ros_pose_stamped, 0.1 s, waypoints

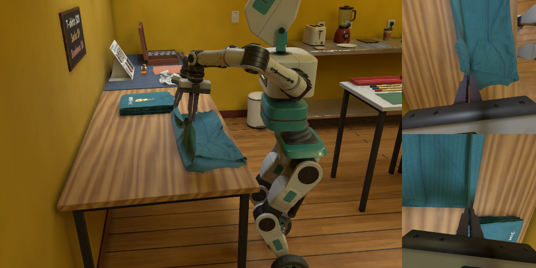R 586 -315 78, 33 4 -94, 93 13 34, 5. L 481 198 190, 12 1 -99, -98 -14 -12, 5. Base. Camera 435 1576 734, 0 -91 -41, -100 0 -2
right_pose: {position: {x: 0.5865, y: -0.3149, z: 0.0782}, orientation: {x: 0.648, y: 0.743, z: 0.127, w: 0.114}}
right_gripper: {position: 0.0046}
left_pose: {position: {x: 0.4812, y: 0.1984, z: 0.1903}, orientation: {x: -0.753, y: 0.656, z: -0.042, w: 0.046}}
left_gripper: {position: 0.0053}
base: {forward: 0.0000, left: 0.0000, turn_left: 0.000}

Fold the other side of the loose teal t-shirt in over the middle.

right_pose: {position: {x: 0.5765, y: -0.3148, z: 0.0742}, orientation: {x: 0.643, y: 0.735, z: 0.161, w: 0.142}}
right_gripper: {position: 0.0000}
left_pose: {position: {x: 0.4512, y: 0.1985, z: 0.1803}, orientation: {x: -0.753, y: 0.656, z: -0.036, w: 0.041}}
left_gripper: {position: 0.0066}
base: {forward: -0.0002, left: 0.0000, turn_left: 0.000}
